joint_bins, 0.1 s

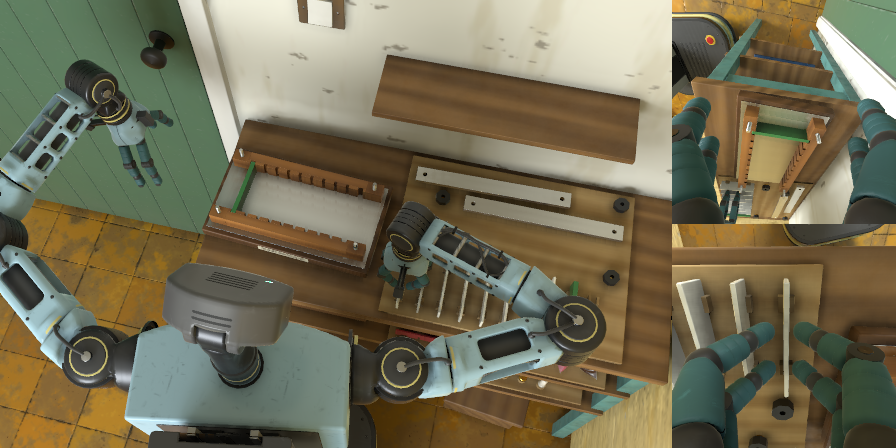R joints 98 80 -100 141 90 -88 -19, 320 -253 60, -1 0 -100, 18 98 0, 14, tips 19 -15 131, 19 15 132, -19 15 131, -19 -15 131. L joints 103 54 -88 87 -71 95 35, 512 245 185, -1 -24 -97, 100 -1 0, 112, tips 19 66 131, 19 -66 131, -19 -66 131, -19 66 131. Torso joints 578. Base. Camera -209 -183 1409, 43 5 -90, 5 -100 -3

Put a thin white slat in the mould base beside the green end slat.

128 127 128 127 128 128 128 33 128 128 128 128 128 128 128 128 128 128 128 128 128 128 128 128 128 128 128 255 128 128 128 128 128 128 128 128 128 128 128 128 128 128 128 128
